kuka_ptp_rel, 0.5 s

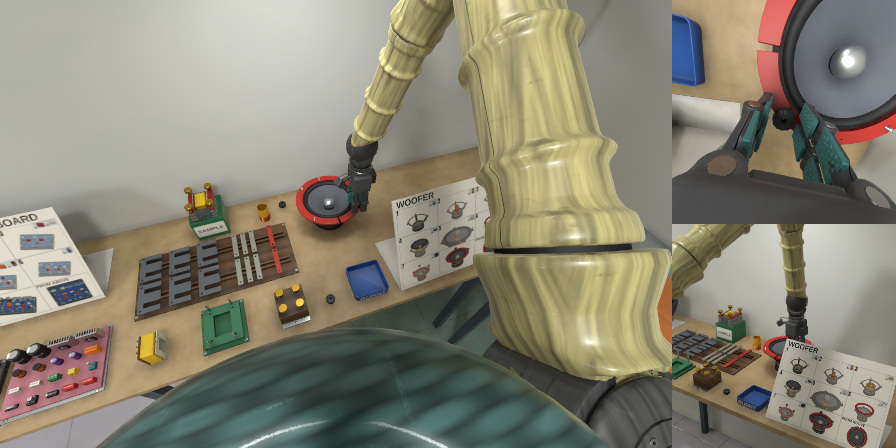R joints 124 13 2 105 -27 -20 112, 707 -304 134, 0 0 -100, 99 -12 0, 37. Torso joints 782. Base. Head -19 52. Camera 121 -25 843, 58 -20 -79, -33 -94 0

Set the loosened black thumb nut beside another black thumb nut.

PTP_REL {A1 -0.30, A2 5.50, A3 4.60, A4 -0.03, A5 -15.68, A6 -3.11, A7 -21.71}
GRIP(19.1)
